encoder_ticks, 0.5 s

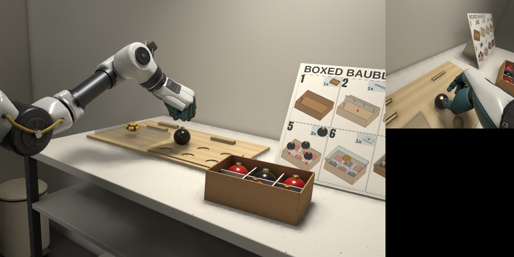R joints 52 -7 67 -30 -73 78, 725 -226 100, 49 23 -84, 42 -91 0, 9, tips 15 30 124, 15 64 125, 6 44 75, -10 40 66, -21 39 59. Torso joints 289. Base. Camera -86 -769 315, 82 51 -25, 54 -84 5
2636,1967,2812,1706,1217,2934,9,15,30,124,15,64,125,6,44,75,-10,40,66,-21,39,59,289,0,0,2048

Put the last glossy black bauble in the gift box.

2648,1965,2720,1689,1285,2980,13,15,27,124,15,67,125,6,44,75,-10,41,65,-21,39,59,289,0,0,2048
